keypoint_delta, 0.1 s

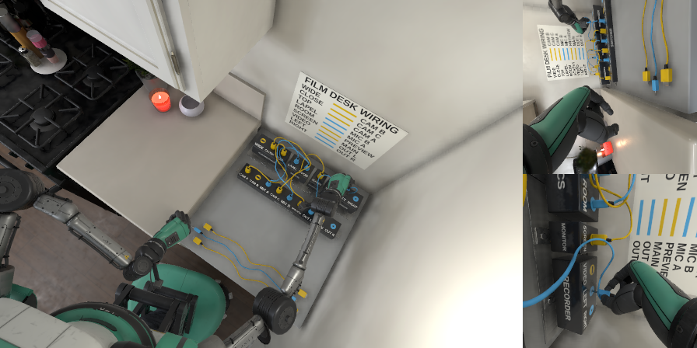R 403 926 305, 76 65 1, 2 -5 100, 1, tips 17 35 124, 17 56 126, 7 45 63, -10 43 56, -22 42 51. L -206 893 175, -25 67 70, -94 0 -33, 10, tips 15 -29 124, 15 -64 126, 6 -44 74, -10 -40 66, -21 -39 59. Base. Camera 1028, 8 93 36, 100 -8 0

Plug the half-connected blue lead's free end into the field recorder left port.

R500503499501501505500501496t500515495i502484494m500500500r500499500l501500500 L500500500504500502495500499i500500500m500500500r500499499l500500500 B500500500
